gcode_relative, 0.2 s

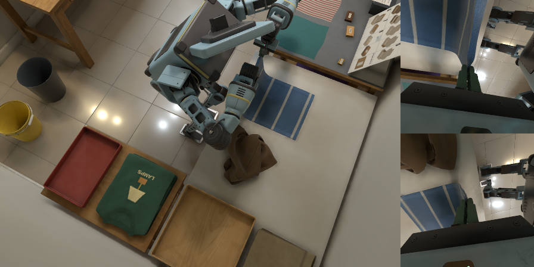R 339 -125 195, -8 0 -100, -100 0 8, 4. L 336 135 197, -7 0 -100, -100 0 7, 4. Base. Camera 548 -854 1543, -20 31 -93, 89 46 -4

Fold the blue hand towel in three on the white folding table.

T1 G91 G1 X-1.4 Y0.0 Z-2.5 A0.0 B0.2 C0.0 S0.0
T2 G91 G1 X-1.3 Y-0.1 Z-2.3 A0.0 B0.2 C0.0 S0.0
